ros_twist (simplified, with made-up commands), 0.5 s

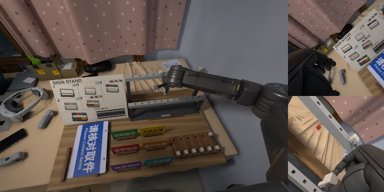R 573 -189 315, 0 -10 -99, 100 0 0, 6, tips 13 28 104, 14 56 105, 6 38 53, -9 35 47, -18 35 43. L 266 385 582, 0 0 -100, -100 0 0, 81, tips 13 10 103, 18 -89 104, 3 -90 105, -11 -90 102, -24 -88 86. Base. Head -8 50. Camera 129 -10 821, 64 -9 -77, -14 -99 0

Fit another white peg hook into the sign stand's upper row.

right_twist: {linear: {x: 0.149, y: 0.135, z: 0.109}, angular: {x: 0.00, y: 0.00, z: 0.00}}
right_gripper: {position: 0.000}
right_thumb: {thumb_x: 0.000, thumb_y: 0.000, thumb_z: 0.000}
right_index: {index_x: 0.000, index_y: 0.000, index_z: 0.000}
right_middle: {middle_x: 0.000, middle_y: 0.000, middle_z: 0.000}
right_ring: {ring_x: 0.000, ring_y: 0.000, ring_z: 0.000}
right_little: {little_x: 0.000, little_y: 0.000, little_z: 0.000}
left_twist: {linear: {x: 0.000, y: 0.001, z: 0.000}, angular: {x: 0.00, y: 0.00, z: 0.00}}
left_gripper: {position: 0.081}
left_thumb: {thumb_x: 0.000, thumb_y: 0.000, thumb_z: 0.000}
left_index: {index_x: 0.000, index_y: 0.000, index_z: 0.000}
left_middle: {middle_x: 0.000, middle_y: 0.000, middle_z: 0.000}
left_ring: {ring_x: 0.000, ring_y: 0.000, ring_z: 0.000}
left_little: {little_x: 0.000, little_y: 0.000, little_z: 0.000}
cmd_vel: {linear: {x: 0.000, y: 0.000}, angular: {z: 0.000}}
head: {pan: 0.00, tilt: 0.00}
